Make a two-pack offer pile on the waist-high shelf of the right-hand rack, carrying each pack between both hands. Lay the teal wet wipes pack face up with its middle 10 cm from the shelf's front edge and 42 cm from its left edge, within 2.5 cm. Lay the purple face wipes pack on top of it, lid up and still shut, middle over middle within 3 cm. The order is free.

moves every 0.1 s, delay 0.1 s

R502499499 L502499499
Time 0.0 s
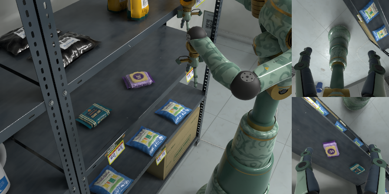C540 R542656553500600500519500402083t500451596i500549597e585621599 L541666482500600500481500598083t500550596i500451597e572633427

R501497495498500502500 L501498498501499501500
R501493488494499505500 L499495496502497503500
R500487481491498508500 L496490492504495505500
R499483476488497510500 L492485488506492508500
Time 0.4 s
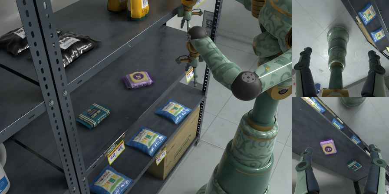C540 R541654550495600494520495402083t500450596i500549597e585621599 L540664481497600502478497598083t500550596i500451597e572633426

R498480472485496511500 L490482486508490510500
R498478472485497512500 L489481485508489510500
R498477474485497512500 L489481485508489510500
R498476475485497512500 L489480485509489511500
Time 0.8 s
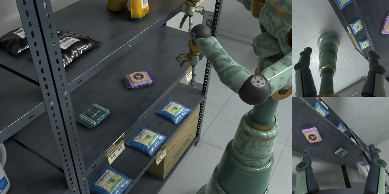C540 R540645538479594473527479406083t500450596i500549597e585620599 L535657475482598512465482592083t500550596i500451597e576631420

R497475475485497512500 L488480484509489511500
R497475475485496512500 L489480484509489511500
R498474477485496512500 L489480485508489511500
R498472479485497512500 L489481485508488511500
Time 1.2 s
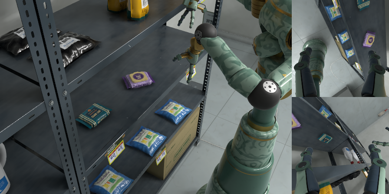C540 R537634527465580451537464415083t500450596i500549597e585619599 L529648469463591520455464581083t500550596i500451597e580630413

R498472481485497512500 L488481485509488511500
R498471482485497512500 L488481485509489511500
R497471484485497512500 L489481485509489511500
R497472485485497512500 L489480485509489511500
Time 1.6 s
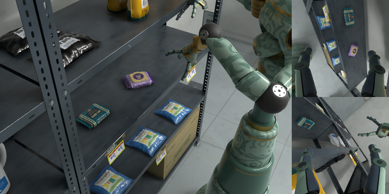C540 R535621518455559433549453426083t500450596i500549597e584619598 L522639463445580524449445567083t500550596i500451597e584629409

R498475488486497510500 L489480486508489511500
R499481492489497508500 L489481486508489511500
R500488495501493516500 L488481486509488511500
R501495498516486531500 L488481486509488511500
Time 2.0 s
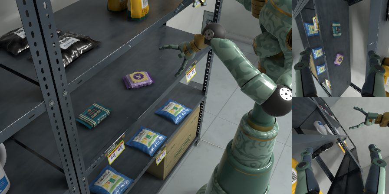C540 R534611514451539422560451437083t500450596i500549597e584619598 L516631456429567523449429549083t500550596i500451597e587629406

R501499499524481540500 L489481486508489511500
R502500500526480542500 L489481486508489511500
R502499500526479543500e499497500 L488480486509489511500
R502499500527479543500 L488480486509489511500
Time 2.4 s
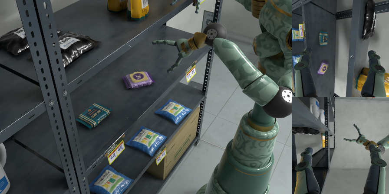C540 R534611514451537422587517453083t500450596i500549597e584619598 L510622450416551517455416531083t500550596i500451597e588630405

R502499500527480544500 L489481486508488511500
R502500499526480543500 L489481486509488511500
R501500500526480543500 L489481487509489510500
R501499500527479543500 L489483487508490510500
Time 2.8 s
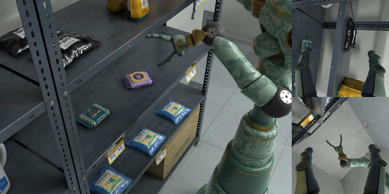C540 R534611514451537421562579499083t500450596i500549597e584619598 L504613444406535507466407511083t500550596i500451597e587631407

R502499500527479543500 L492485490506492508500
R502499499526480543500 L495490493504494505500
R502500499519485532500 L498494496502497503500
R502500500509493514500
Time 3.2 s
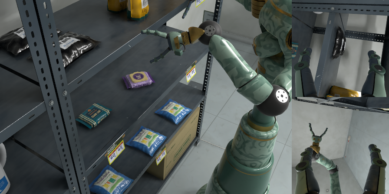C540 R534611514451537421499590544083t500450596i500549597e584619598 L500608440403525499475403500083t500550596i500451597e585631409

R502499500 L502499499
R502499499500500501500
hold
R501499500
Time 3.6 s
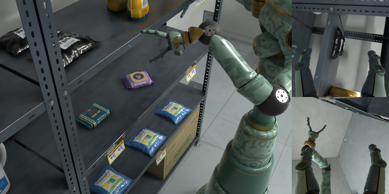C540 R534611514451537421491588547083t500450596i500549597e584619598 L500608440403524499476403500083t500550596i500451597e585631409

hold
hold
L503499499
hold
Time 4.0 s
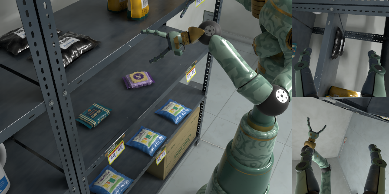C540 R534611514451537421491588547083t500450596i500549597e584619598 L500608440403524499476403500083t500550596i500451597e585631409

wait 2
R502500499
R502503499e498503499 L502502500e498504502
R502506500e498508499 L502506500e498509502
R502509500e497513498 L501509500e498513503
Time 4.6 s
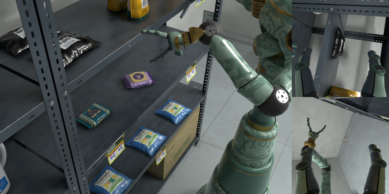C540 R534612514451537421491588547083t500450596i500549597e584620598 L500608440403524499476403500083t500550596i500451597e585632409

R501512499e496516498 L501512499e498516503
R501515499e497519498 L502515499e498519502
R502518500e497522499 L502518500e498522502
R502521500e498523499 L502521500e498524502
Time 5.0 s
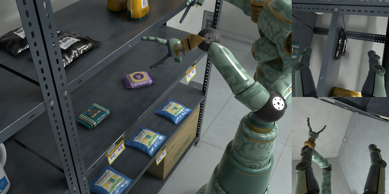C540 R534617514451537421491588547083t500450596i500549597e583626598 L500614440403524499476403500083t500550596i500451597e584639409

R502523500e498525499 L502523499e499526502
R502524500e499524499 L502524499e499526502
R501523499e498523499 L501522500e499524501
R501522499e497523499 L501521500e498523501
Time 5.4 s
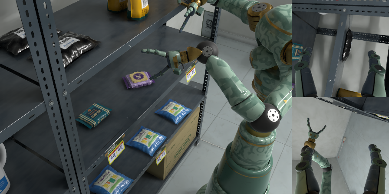C540 R534628514451537421491588547083t500450596i500549597e584637598 L500625440403524499476403500083t500550596i500451597e584650410

R502522499e497524499 L502522500e498524501
R502521500e497525499 L502521500e498524502
R502520500e497524498 L502520499e498523502
R501520500e497522499 L501520499e499522501
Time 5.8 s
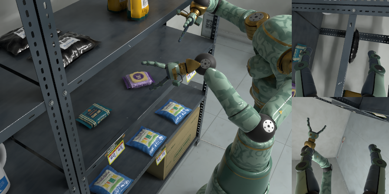C540 R534638514451537421491588547083t500450596i500549597e583647598 L500635440403524499476403500083t500550596i500451597e584661410

R501519499e497521499 L501519500e498521501
R502519499e497522499 L502520500e498522501
R502519500e497522499 L502519499e498522501
R501520500e497523499 L501520499e498522501
